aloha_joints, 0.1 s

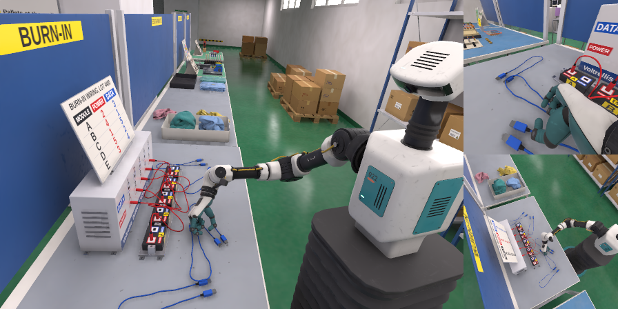R joints 3 48 92 90 -67 -12, 424 -338 882, -18 55 -82, 95 31 1, 13, tips 17 27 106, 17 67 108, 7 43 74, -10 41 66, -21 39 59. Torso joints 402. Base. Camera 635 440 1619, -31 -84 -44, -95 31 8
[0.061, 0.832, 1.610, 1.563, -1.161, -0.212, 0.14, 0.017, 0.027, 0.106, 0.017, 0.067, 0.108, 0.007, 0.043, 0.074, -0.010, 0.041, 0.066, -0.021, 0.039, 0.059, 0.402, 0.000, 0.000, 0.000]

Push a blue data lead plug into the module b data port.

[0.045, 0.852, 1.623, 1.581, -1.149, -0.208, 0.14, 0.017, 0.027, 0.106, 0.017, 0.067, 0.108, 0.007, 0.043, 0.074, -0.010, 0.040, 0.066, -0.021, 0.039, 0.060, 0.402, 0.000, 0.000, 0.000]
